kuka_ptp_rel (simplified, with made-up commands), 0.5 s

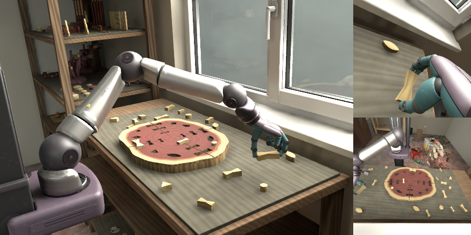R joints -17 55 -62 79 -111 -41 148, 674 -199 90, 0 0 -100, 90 -44 0, 67, tips 15 4 124, 24 86 125, 6 86 125, -10 41 57, -22 42 51. Torso joints 516. Base. Camera -94 -978 582, 46 83 -31, 86 -50 -6

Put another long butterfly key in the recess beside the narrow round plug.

PTP_REL {A1 -11.23, A2 -10.89, A3 2.58, A4 14.79, A5 1.85, A6 4.74, A7 -14.97}
GRIP(51.7)
SET_ring({ring_x -0.4, ring_y 1.1, ring_z -0.8})
SET_torso({t1 0.9})
